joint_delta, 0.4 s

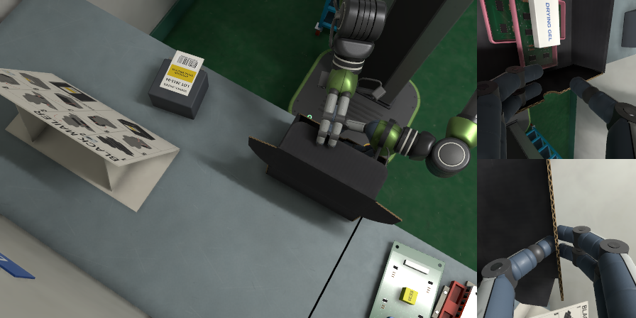R joints -24 -9 112 -3 -68 12, 566 -30 1046, 94 25 -25, 26 0 97, 0, tips 0 -7 143, 12 7 144, -12 6 146. L joints -3 2 74 81 -83 67, 477 1 888, 13 -64 -75, -11 -77 63, 30, tips 0 24 145, 12 -23 147, -12 -24 147. Torso joints 759. Base. Camera 917 -32 1812, -28 -16 -95, -52 85 1

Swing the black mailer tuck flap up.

R489475380430747536500t500520489i500482491m500474483 L500499501500502501499t500500500i500500499m500502500 B500500500
